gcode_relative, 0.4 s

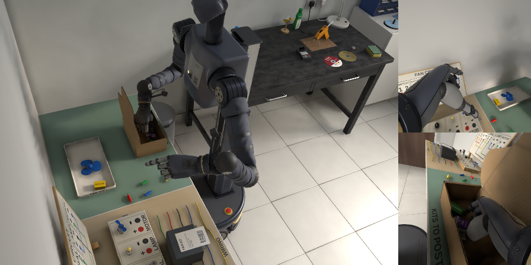R 312 -38 29, -13 27 -95, 60 79 14, 24, tips 15 20 124, 15 74 125, 6 43 74, -10 40 66, -22 39 60. L 421 422 363, 39 -57 -72, -88 0 -47, 72, tips 15 12 123, 15 -106 124, 6 -43 75, -10 -40 67, -21 -39 62. Base. Camera 720 1185 1366, -34 -61 -71, -91 41 8

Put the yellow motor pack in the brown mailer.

T1 G91 G1 X-0.1 Y0.3 Z24.9
T2 G91 G1 X15.6 Y-20.9 Z-24.9 A0.3 B1.9 C-1.2 S48.6
T2 M100 (thumb) 0.2 -15.6 1.4
T2 M100 (index) -0.1 16.0 1.5
T2 M100 (little) -0.2 -0.3 -0.9
